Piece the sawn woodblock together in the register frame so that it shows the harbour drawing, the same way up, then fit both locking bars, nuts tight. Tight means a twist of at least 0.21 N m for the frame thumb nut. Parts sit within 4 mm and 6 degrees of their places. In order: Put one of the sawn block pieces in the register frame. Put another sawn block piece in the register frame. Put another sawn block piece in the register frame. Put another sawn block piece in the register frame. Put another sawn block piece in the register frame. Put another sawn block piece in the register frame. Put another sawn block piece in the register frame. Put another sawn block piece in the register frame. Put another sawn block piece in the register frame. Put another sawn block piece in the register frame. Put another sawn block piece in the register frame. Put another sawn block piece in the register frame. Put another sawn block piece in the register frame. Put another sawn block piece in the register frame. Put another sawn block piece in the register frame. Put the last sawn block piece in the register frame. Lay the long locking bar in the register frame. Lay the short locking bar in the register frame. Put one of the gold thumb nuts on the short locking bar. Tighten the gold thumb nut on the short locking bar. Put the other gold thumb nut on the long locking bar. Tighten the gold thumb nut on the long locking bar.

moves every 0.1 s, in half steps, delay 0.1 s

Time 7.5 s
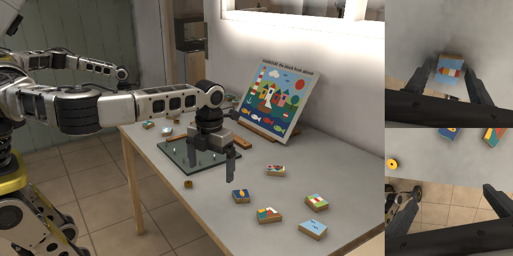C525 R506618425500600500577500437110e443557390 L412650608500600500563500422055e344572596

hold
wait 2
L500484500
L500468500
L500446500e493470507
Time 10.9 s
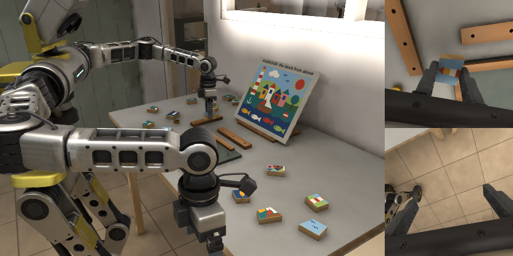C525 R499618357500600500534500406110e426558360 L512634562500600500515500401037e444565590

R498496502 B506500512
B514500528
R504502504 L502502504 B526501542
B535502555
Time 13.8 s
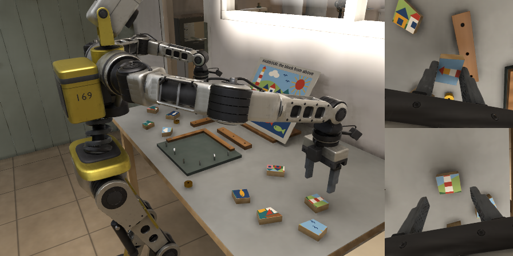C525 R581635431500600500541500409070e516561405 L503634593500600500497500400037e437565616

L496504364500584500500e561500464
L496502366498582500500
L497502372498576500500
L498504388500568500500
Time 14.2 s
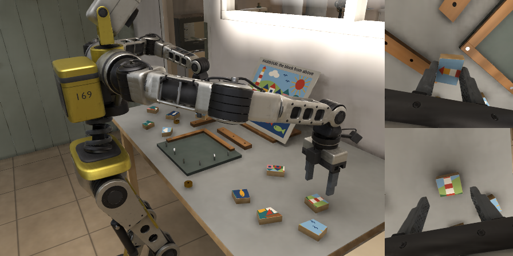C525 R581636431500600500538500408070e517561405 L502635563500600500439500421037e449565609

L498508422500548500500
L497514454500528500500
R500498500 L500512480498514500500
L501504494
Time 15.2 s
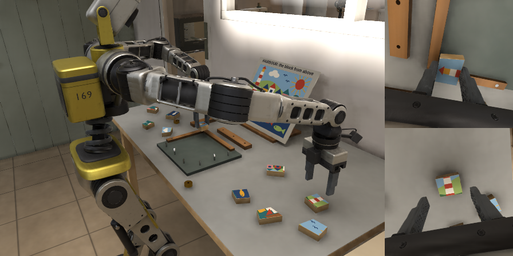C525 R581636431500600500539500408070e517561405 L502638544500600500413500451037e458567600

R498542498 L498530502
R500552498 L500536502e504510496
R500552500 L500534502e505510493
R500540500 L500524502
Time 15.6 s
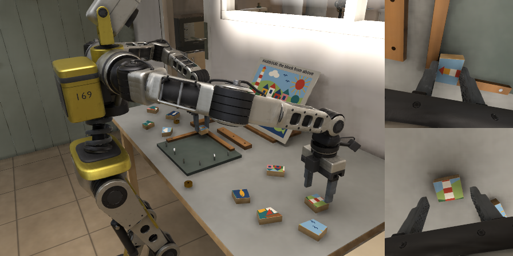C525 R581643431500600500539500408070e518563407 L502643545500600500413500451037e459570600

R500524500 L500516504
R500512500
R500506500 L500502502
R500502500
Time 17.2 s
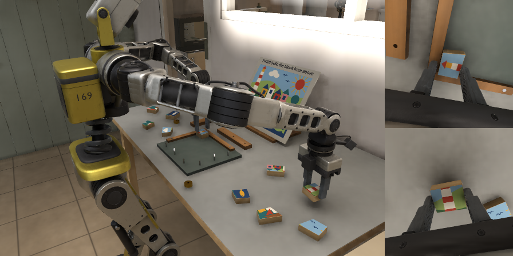C525 R578640434500600500539500408050e517563405 L502641547500600500414501449040e458569600

R423486592500496500500e493488493 L521480602498468500523e476492525
R418498601 L523494622500464502500e454492539
R418498603500496502500 L523496628500462500500e455492535
R416500603500496502500 L523498628500462500500
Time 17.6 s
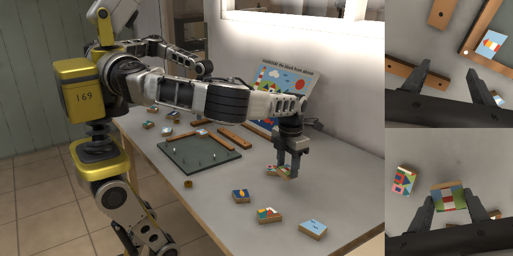C525 R562636454501600500541500409050e515560403 L506637569500600500428500431063e450566608

R416500601500496502500 L523500628500462500500
R418500601502496500500 L525500628502462500500
R418500601502496500500 L525500628502462500500
R416500601500496502500 L523500622502464500500
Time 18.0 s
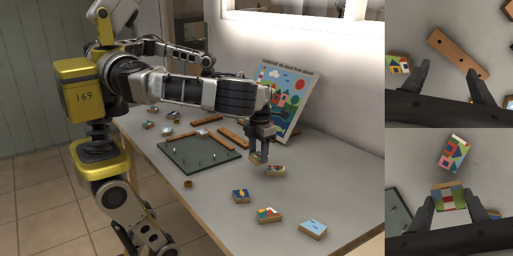C525 R544636476501600500544500410050e520560410 L512637596500600500450500413063e444566613

R418498603500496502500e543492584 L520500615500466500500
R418498601500496502500 L517498587500474500500
R418498601500496500500 L512498555502482498500
R416500601502496500500 L507502525
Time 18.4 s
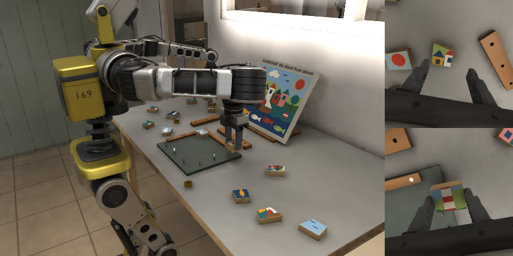C525 R526636498500600499547500412050e529559427 L516636618499600499471499404063e445567611

R418498601502496500500e518502617 L503500510502498500500
R418498601e509500624 L502500502
R418498601500496502500e499506623
R420498599e486510622
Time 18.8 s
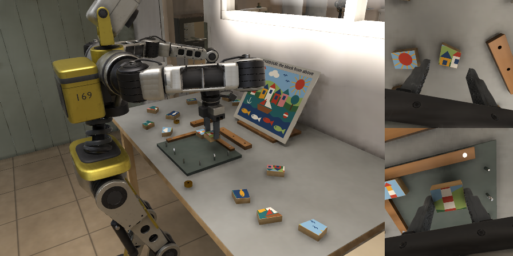C525 R508636520500600500549500413050e533560452 L516636620500600500473500404063e446568611

R423500592500496500500
R443506570502496500500
R466512542
R486510518
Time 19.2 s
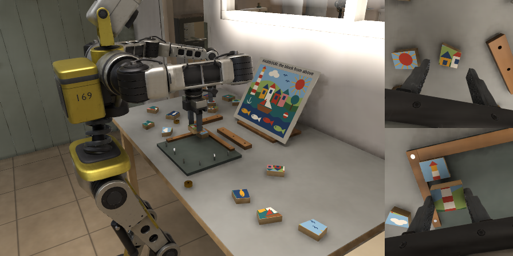C525 R494637537500600500552500414050e529562476 L516636620500600500473500404063e446568611

R495504507
hold
hold
hold
R500516502
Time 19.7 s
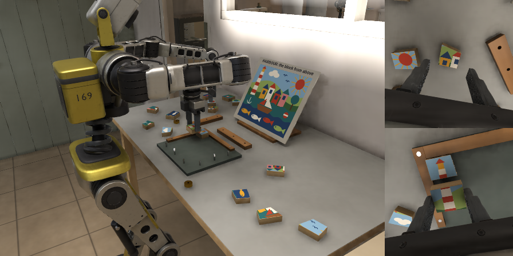C525 R493637539500600500552500414050e528563479 L516636620500600500473500404063e446568611

R500532502
R500538502
R500534502
R500524504
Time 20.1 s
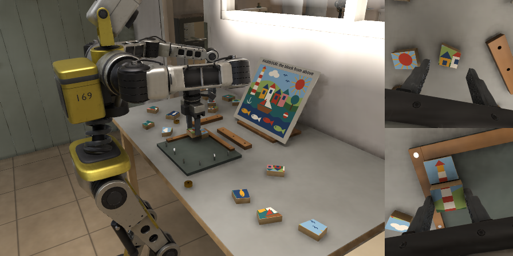C525 R493643539500600500552500414050e528566479 L516636620500600500473500404063e446568611

R500516504
R502508502
R500504500500502500504
R500500500
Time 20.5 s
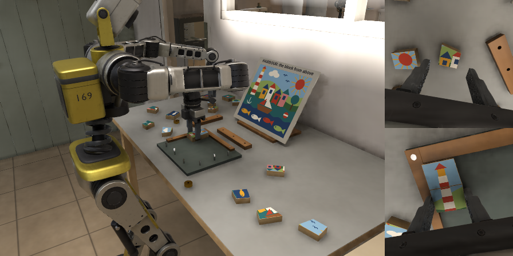C525 R493647540500600500552500414050e527569480 L516636620500600500473500404063e446568611

hold
hold
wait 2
R500492500
R500482500500498500500
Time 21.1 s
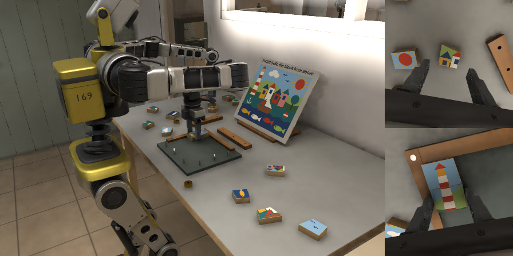C525 R493647540500600500551500414054e527569480 L516636620500600500473500404063e446568611

R498462502500490500500
R494450505500478500500
R487460509500450500500
R479482512500422500509
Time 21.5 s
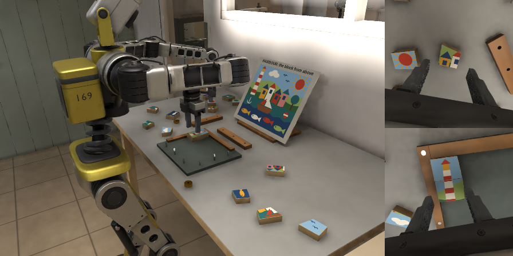C525 R493638541500600500561500421054e528565480 L516636620500600500473500404063e446568611

R478494516500408500500
R478498516500404500500
R476498517500404500500e487490528
R476500517500404500500
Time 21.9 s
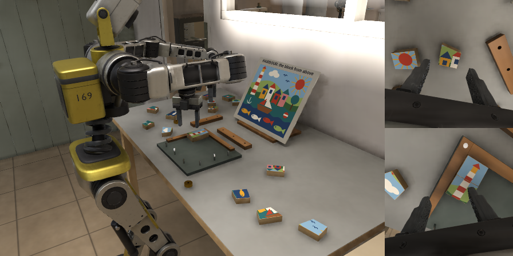C525 R487637544500600500597500477063e526563484 L516636620500600500473500404063e446568611

R476500517500404500500
R475500515500406500500
R476498517500406500500
R478498516500404500500
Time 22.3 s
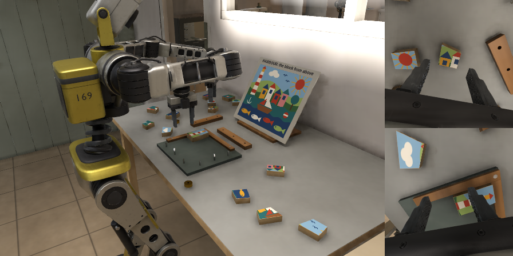C525 R482637547500600500589500546063e523562490 L516636620500600500473500404063e446568611

R476498517500404500500
R476500517500404500500
R476500517500404500500
R475500515500404500500
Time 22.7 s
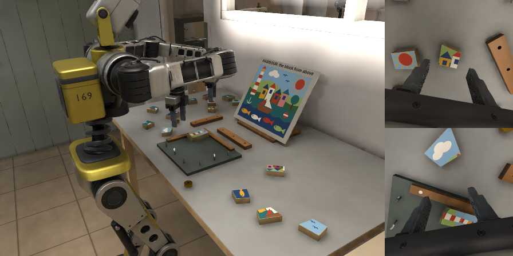C525 R477637551500600500537500593063e519562495 L516636620500600500473500404063e446568611

R475498515500404500500
R478498516500404502500
R476498517500404502500
R476500517500406500500
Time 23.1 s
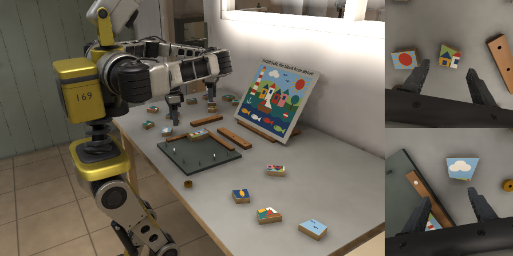C525 R472636554500600500467500594063e516563499 L516636620500600500473500404063e446568611

R475500515500406500500
R477500514500404500500
R478498516500406500500
R478498516500412500500
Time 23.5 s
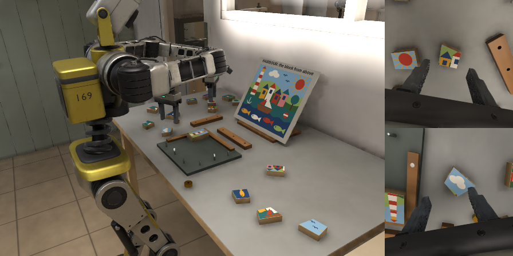C525 R467636558500600500414500550063e512563504 L516636620500600500473500404063e446568611

R483500512500432500500
R489500507502456500500
R496500502502478500500
R498500502500492500500
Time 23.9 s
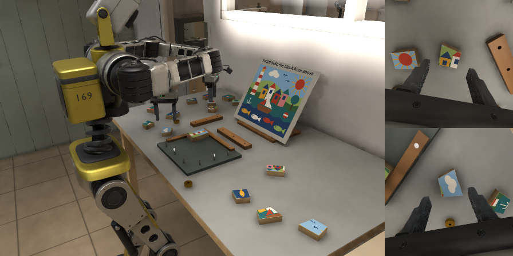C525 R463636560500600500400500509063e509563507 L516636620500600500473500404063e446568611

hold
R500500500500500500500
hold
hold
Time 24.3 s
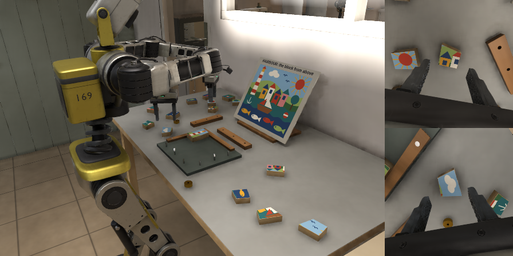C525 R463636560500600500400500507063e509563507 L516636620500600500473500404063e446568611

R500520500
R500542500
R500554498
R498552498
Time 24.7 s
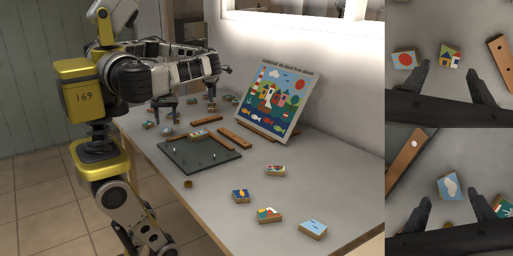C525 R463642560500600500400500507063e508566507 L516636620500600500473500404063e446568611

R500540500
R500524500
R500512500
R500506500
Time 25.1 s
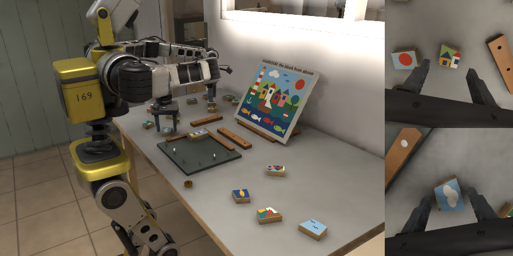C525 R463649560500600500400500507063e507571508 L516636620500600500473500404063e446568611

hold
hold
R500500500500500500478
hold
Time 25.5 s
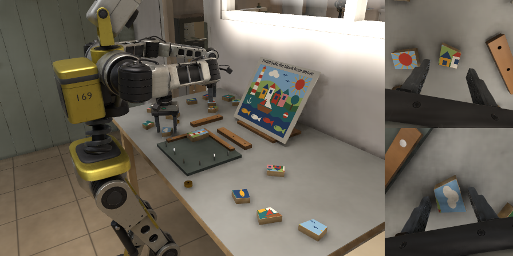C525 R463650560500600500400500507062e507571508 L516636620500600500473500404063e446568611

hold
hold
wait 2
R500476500
R502452498500504500500
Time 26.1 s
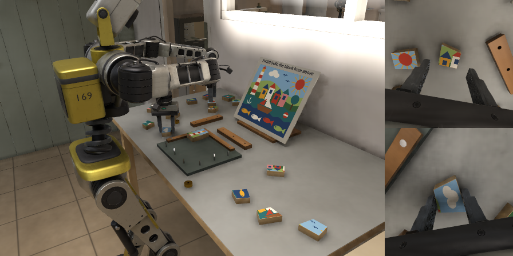C525 R463649560500600500400500507043e507571508 L516636620500600500473500404063e446568611

R513440493500522500500
R527442485500546500500
R542462476500568500500
R549484471500584500500
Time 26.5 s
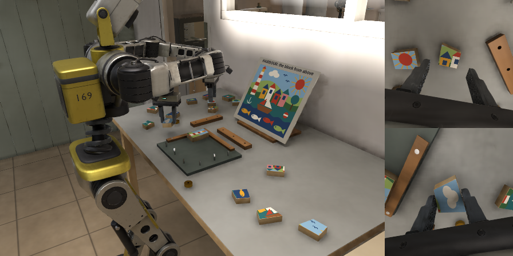C525 R467637558500600500405500530043e511564505 L516636620500600500473500404063e446568611

R553498468500590500500
R553500468500592500500
R553500466500592500500e534492456
R551498469500592502500e528488457
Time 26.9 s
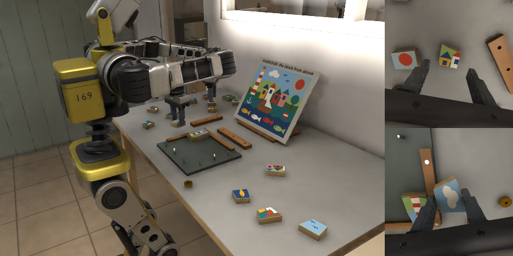C525 R479636551500600501444500583043e519562496 L516636620500600500473500404063e446568611

R551498469500592502500
R553498468498592500500
R553500468498590500500
R553500468500590500500
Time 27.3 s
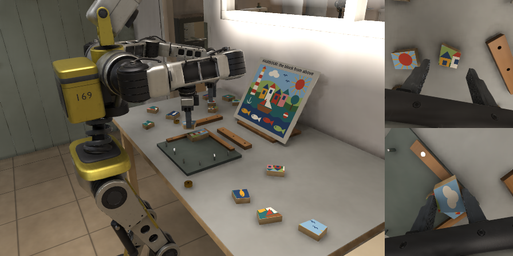C525 R490636544500600500509500600043e525561486 L516636620500600500473500404063e446568611

R553500466500592500500
R553498468498592500500
R549498471498588500500
R545500473500580498500
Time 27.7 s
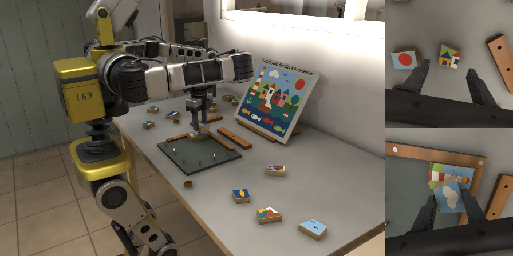C525 R501636537500600500569500572043e529561475 L516636620500600500473500404063e446568611

R532506479500556498500
R519512488500534500500
R510510495500516500500
R504504500500506500500
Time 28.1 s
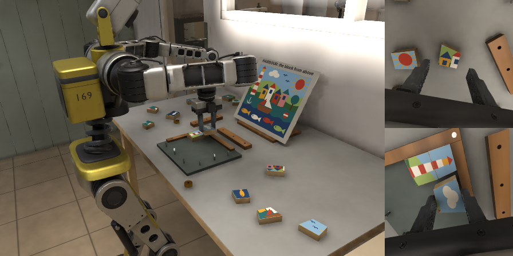C525 R507637533500600500591500542043e531561469 L516636620500600500473500404063e446568611

hold
R500500500
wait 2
R498514502 L500522498
R498530502500498500500 L502544498
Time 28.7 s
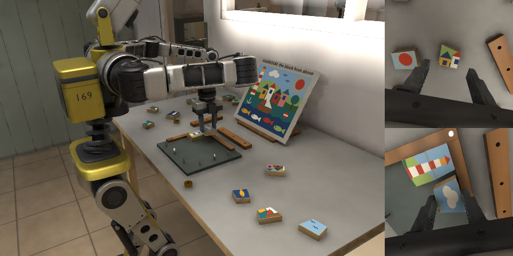C525 R508638533500600500591500541043e531562468 L516636620500600500473500404063e446568611

R500536502 L502554498
R502532502 L500550500e509520491
R500524502 L500540500e507514491
R500516504 L500526500
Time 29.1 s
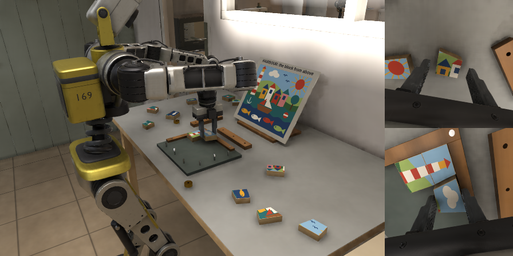C525 R508644534500600500591500541043e531565470 L516646620500600500473500404063e448573609

L500512500
R500502502 L500504500
L500502500
R500500500500500500503 L500502500500500500478
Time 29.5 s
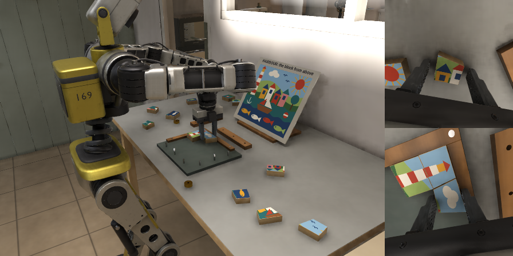C525 R508646534500600500591500541043e531567470 L516650620500600500473500404063e448574608

L500500500
hold
hold
hold
hold
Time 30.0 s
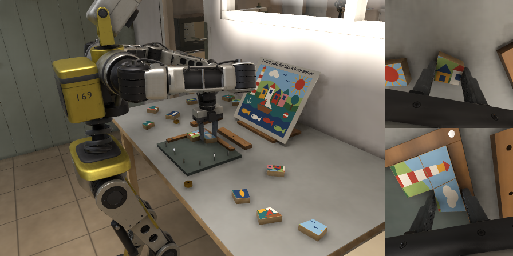C525 R508646534500600500591500541046e531567470 L516650620500600500473500404042e449574608

R500492500 L500478500
R502482498 L499454494500498500500
R507462487e506470483 L495438470500492500500
R515450470500498500500 L488438439500484500500e478462520
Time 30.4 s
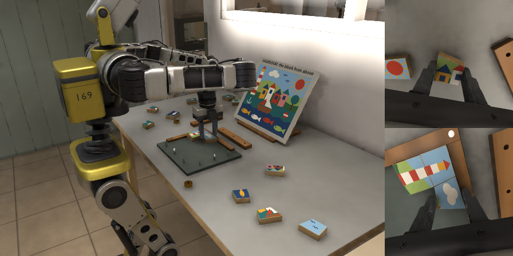C525 R508644534500600500591500541046e531566470 L516644619500600500474500403042e447572609

R533460432500494500500 L482460405500476500500e478466516
R552480396500492500519 L480484381500472500500e491480507
R560498375500492500500 L477500370498470502500e500496500
R560498375500492500500 L477498370498468500500e513492493
